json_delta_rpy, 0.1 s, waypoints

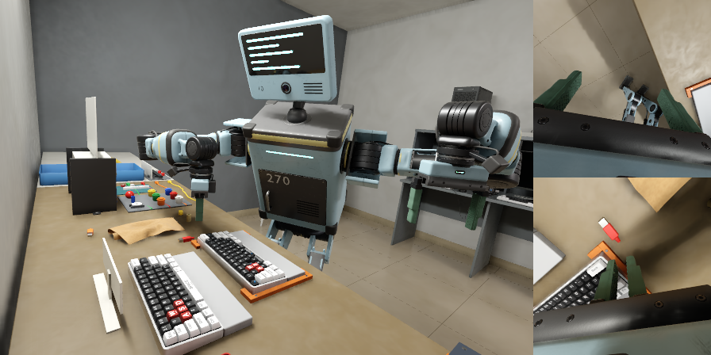R 402 -188 77, 1 1 -100, -81 -59 -1, 14. L 401 432 208, 1 0 -100, 34 -94 0, 110. Base. Camera 1053 303 375, -90 -39 -20, -41 91 9

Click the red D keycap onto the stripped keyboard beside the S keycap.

{"right": {"position": {"x": -36.7, "y": -93.0, "z": -0.1}, "rotation": {"roll": -0.3, "pitch": 0.0, "yaw": -8.9}, "grip": 0.18}, "left": {"position": {"x": -0.3, "y": -0.1, "z": 0.2}, "rotation": {"roll": -0.2, "pitch": -0.1, "yaw": -0.2}}, "base": {"forward": 0.0, "left": 0.1, "turn_left": 0.0}}
